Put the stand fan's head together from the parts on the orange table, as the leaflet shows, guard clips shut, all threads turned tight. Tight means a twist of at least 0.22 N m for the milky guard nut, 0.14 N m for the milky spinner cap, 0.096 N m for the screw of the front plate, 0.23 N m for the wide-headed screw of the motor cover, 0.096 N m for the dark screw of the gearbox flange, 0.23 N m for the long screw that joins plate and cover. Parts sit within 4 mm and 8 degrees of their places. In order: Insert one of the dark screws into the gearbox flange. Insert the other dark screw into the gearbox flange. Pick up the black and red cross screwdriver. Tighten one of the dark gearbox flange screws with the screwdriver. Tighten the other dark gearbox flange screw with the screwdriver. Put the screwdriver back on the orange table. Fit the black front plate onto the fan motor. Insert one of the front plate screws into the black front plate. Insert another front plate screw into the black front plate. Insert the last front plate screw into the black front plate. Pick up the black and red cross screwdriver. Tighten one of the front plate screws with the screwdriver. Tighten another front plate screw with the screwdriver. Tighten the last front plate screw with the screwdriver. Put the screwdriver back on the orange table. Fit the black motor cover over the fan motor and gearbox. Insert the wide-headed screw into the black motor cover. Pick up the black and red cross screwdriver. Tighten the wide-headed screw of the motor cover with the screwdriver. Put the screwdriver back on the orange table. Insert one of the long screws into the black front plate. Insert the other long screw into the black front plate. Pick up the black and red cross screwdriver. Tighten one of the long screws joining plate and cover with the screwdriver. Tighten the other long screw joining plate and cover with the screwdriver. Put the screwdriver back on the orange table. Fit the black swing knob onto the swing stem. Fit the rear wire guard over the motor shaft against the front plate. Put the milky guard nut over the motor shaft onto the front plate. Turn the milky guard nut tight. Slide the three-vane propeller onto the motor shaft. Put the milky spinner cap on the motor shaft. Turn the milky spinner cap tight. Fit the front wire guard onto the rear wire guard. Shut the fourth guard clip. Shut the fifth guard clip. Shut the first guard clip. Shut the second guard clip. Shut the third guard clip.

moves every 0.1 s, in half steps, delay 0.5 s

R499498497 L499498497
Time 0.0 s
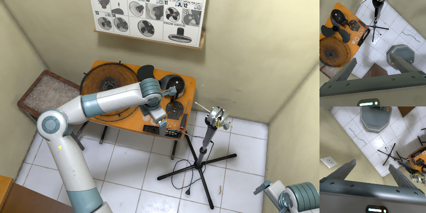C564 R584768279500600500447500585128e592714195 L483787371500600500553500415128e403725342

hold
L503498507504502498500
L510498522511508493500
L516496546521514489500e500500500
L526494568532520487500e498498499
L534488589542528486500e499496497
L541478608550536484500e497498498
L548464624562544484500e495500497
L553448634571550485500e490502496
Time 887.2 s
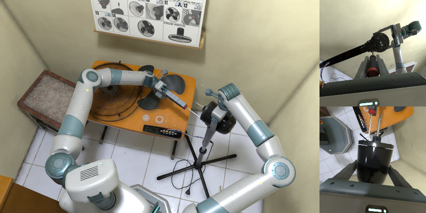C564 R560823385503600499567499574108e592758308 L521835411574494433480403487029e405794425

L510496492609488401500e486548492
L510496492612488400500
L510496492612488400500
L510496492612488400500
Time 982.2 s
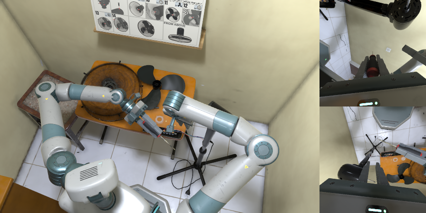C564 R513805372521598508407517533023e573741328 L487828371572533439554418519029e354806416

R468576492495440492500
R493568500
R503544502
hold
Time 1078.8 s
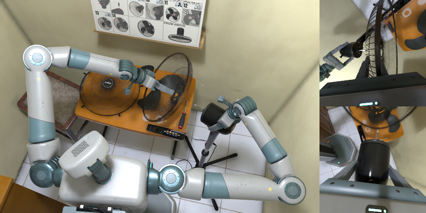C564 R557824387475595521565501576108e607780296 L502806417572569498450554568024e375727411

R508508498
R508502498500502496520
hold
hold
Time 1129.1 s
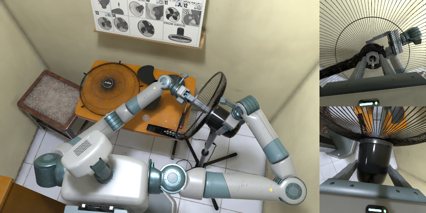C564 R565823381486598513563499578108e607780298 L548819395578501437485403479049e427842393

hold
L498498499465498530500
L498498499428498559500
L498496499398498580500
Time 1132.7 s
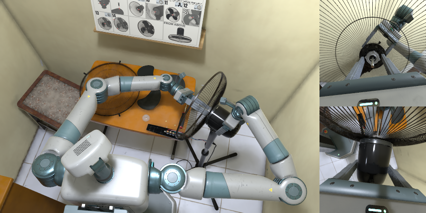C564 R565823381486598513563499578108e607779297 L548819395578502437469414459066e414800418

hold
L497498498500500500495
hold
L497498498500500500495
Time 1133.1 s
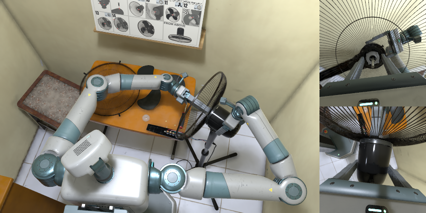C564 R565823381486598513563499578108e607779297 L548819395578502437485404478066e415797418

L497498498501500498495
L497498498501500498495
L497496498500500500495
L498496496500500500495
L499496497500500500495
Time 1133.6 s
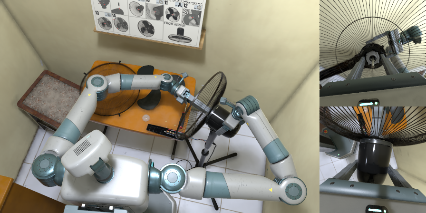C564 R565823381486598513563499578108e607779297 L548819395578502437485403479059e415797418

L499498497
L499498497500500500495
hold
L499498497500498500505
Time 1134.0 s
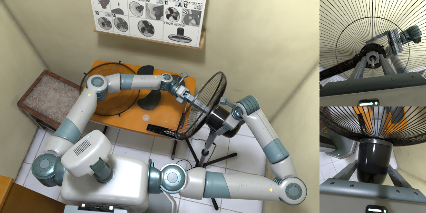C564 R565823381486598513563499578108e607779297 L548819395578502437485404478050e415797419

hold
hold
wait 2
L499498497534500472500
L499498497570502445500
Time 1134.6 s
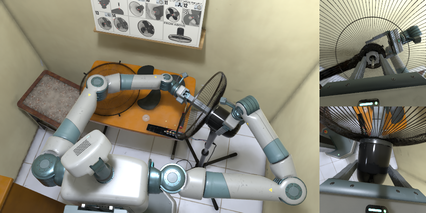C564 R565823381486598513563499578108e607779297 L548819395578502437485404478049e415797419

L499498497599502420500
L499498497612502412500
L498498496614500408500
L498496496614500408500
L498496496615500407500
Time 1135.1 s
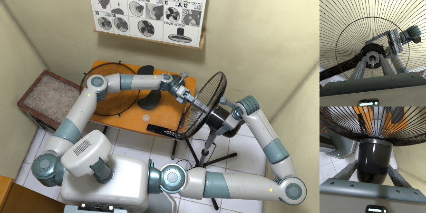C564 R565823381486598513563499578108e607779297 L548819395578502437474410466049e414799418

L498496496615502407500
L498496496615502407500
L498496496615502407500
L498496496615502407500
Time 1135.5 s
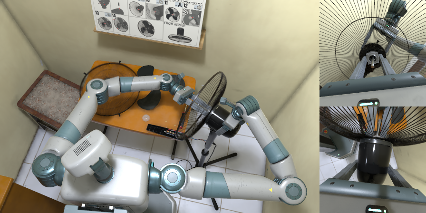C564 R565823381486598513563499578108e607779297 L548819395578502437444456430049e413808417

L498496496615500407500
L498496496613502406500
L498496496613502406500
L498498496613502406500
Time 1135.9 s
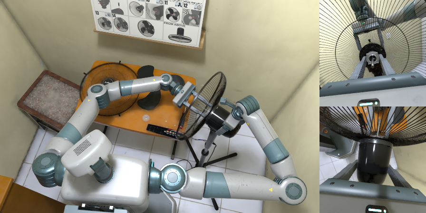C564 R565823382486598513562499578108e607779298 L548819395577502437440534428049e414816414

L498498496613502406500
L496498495613502406500
L496498495615502407500
L496498495615504407500
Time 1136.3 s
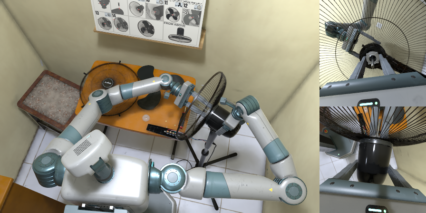C564 R565823382486598513562499578108e607779298 L548819395577503437472591470049e415823411

L496500495615504407500
L498500496615504407500
L498500496615504407500
L498500496617502408500
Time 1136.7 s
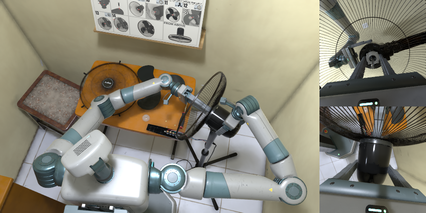C564 R565823381486598513563499578108e607779298 L548819395578502437522593530049e417830406

L498500496617502408500
L498500496617502408500
L498500496617502408500
L499500497615502409500
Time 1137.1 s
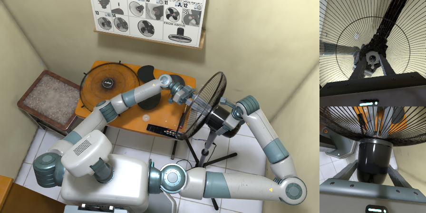C564 R565823381486598513563499578108e607779298 L548819395578502437558538572049e420835402

L499500497614500408500
L499500497615500407500
L499500497610500411500
L499500497581500435500
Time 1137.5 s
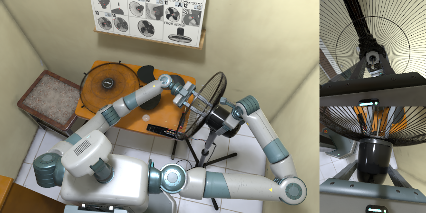C564 R565823381486598513563499578108e607779298 L548819395577502437558459570049e423838398

L499498497548500461500
hold
hold
hold
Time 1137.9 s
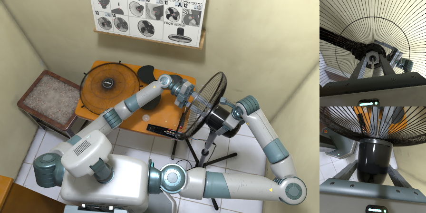C564 R565823381486598513563499578108e607779298 L548819395578502437523406526049e425840395

hold
L498498499500500500517
hold
hold
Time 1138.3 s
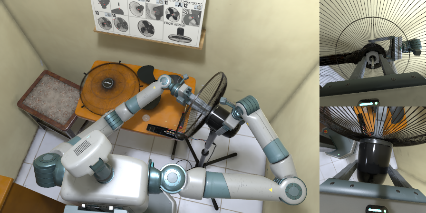C564 R565823381486598513563499578108e607779298 L548819395578502437502400498049e426841394

hold
hold
hold
L498498496465498525500
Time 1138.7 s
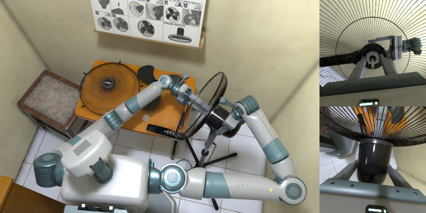C564 R565823381486598513563499578108e607779298 L549819395578502437501400498066e426841395

L498498496431498554500
L497498498403498576500
L497496498392498586500
L498498499388498588500
L498498499388498588500
L497498498388498588500
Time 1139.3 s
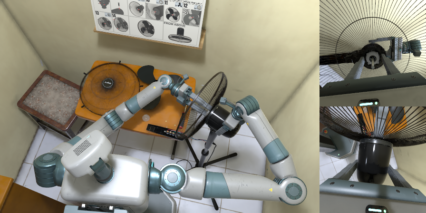C564 R565823381486598513563499578108e607779298 L549819394578502437512401512066e425841395

L497498498387498590500
L497498498387498590500
L498498499387498590500
L497498498387498590500
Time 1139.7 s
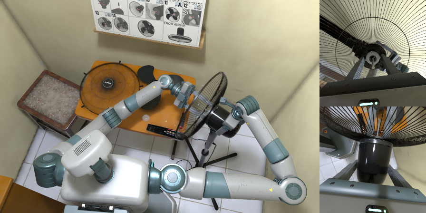C564 R565823381486598513563499578108e607779298 L549819395578502437551440561066e423839398

L497496498387498590500
L497496498387498590500
L497498498387498590500
L497498498387498590500
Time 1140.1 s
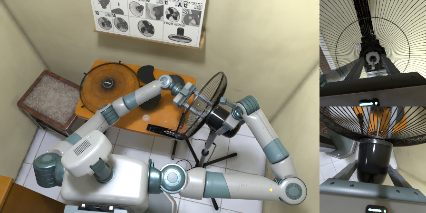C564 R565823381486598513563499578108e607779298 L549819395578502437562514577066e421835401

L498498499387498590500
L497498498387498590500
L498498499387498590500
L497498498387498590500
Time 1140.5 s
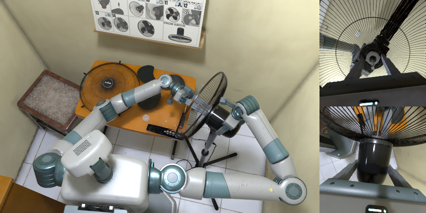C564 R565823381486598513563499578108e607779298 L548819395577502437537580547066e418831405

L497496498389498591500
L497498498389498591500
L497498498389498591500
L498498499387498590500
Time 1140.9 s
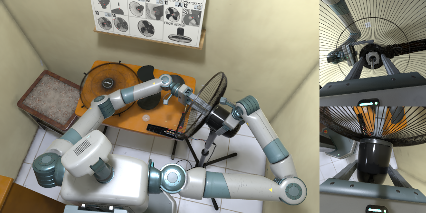C564 R565823381486598513563499578108e607779298 L548819395578501437490599490066e416826409

L497498498393498584500
L498498499421498562500
hold
hold
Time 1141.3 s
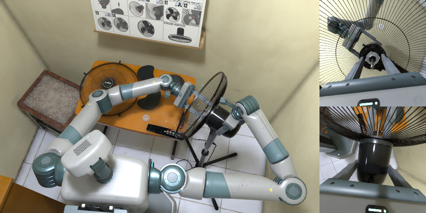C564 R565823381486598513563499578108e607779297 L548819395578501437449560438066e414819413

hold
L497498498499500502500
hold
hold
